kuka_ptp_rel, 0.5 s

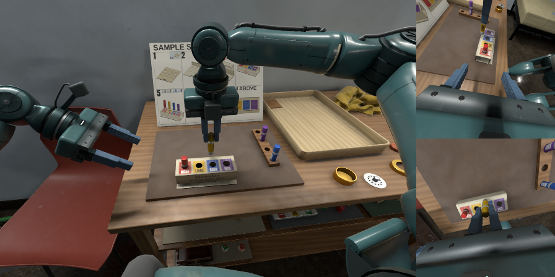R joints 106 38 -93 104 104 -94 79, 434 -139 129, 0 -1 -100, -22 -98 1, 15. L joints 61 37 -48 98 110 -81 132, 444 53 125, -17 -78 -60, -98 20 2, 75. Torso joints 252. Base. Head -18 40. Camera 110 -26 409, 73 -24 -64, -31 -95 0

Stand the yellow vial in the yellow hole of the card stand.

R: PTP_REL {A1 -1.28, A2 -4.32, A3 0.16, A4 1.86, A5 -0.67, A6 1.78, A7 5.99}
R: GRIP(10.4)
